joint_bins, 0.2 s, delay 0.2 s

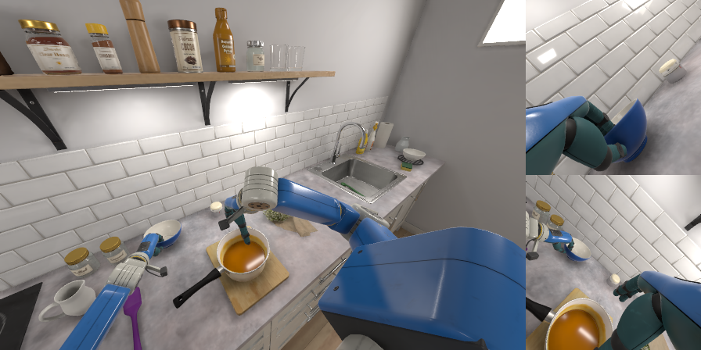R joints 35 54 -21 138 46 -105 58, 473 -187 284, 0 0 -100, 100 0 0, 96, tips 15 -12 123, 21 106 124, 4 106 125. L joints 35 17 -33 67 4 -22 31, 743 48 61, 49 -18 -85, -80 29 -52, 2, tips 16 -39 123, 21 -55 125, 6 -55 124. Torso joints 782. Base. Head -33 31. Camera 130 -51 685, 71 -47 -52, -55 -84 0

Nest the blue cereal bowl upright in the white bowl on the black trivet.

127 128 128 128 128 128 128 255 128 128 128 128 128 128 128 128 128 117 128 138 151 108 134 135 0 128 128 128 128 128 128 128 128 128 129 128 128 128 128 128
